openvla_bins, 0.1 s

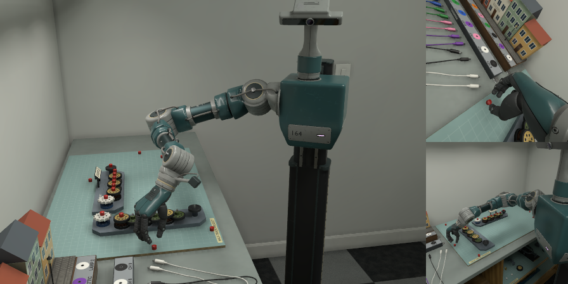R -168 263 1259, 1 95 33, -77 21 -60, 22, tips 15 28 124, 24 65 126, 7 65 125, -10 40 66, -21 39 59. Base. Camera 702, -1 -95 -32

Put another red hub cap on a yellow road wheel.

128 130 129 128 128 128 59 128 128 128 128 128 128 128 128 128 128 128 128 128 128 128 128 128 128
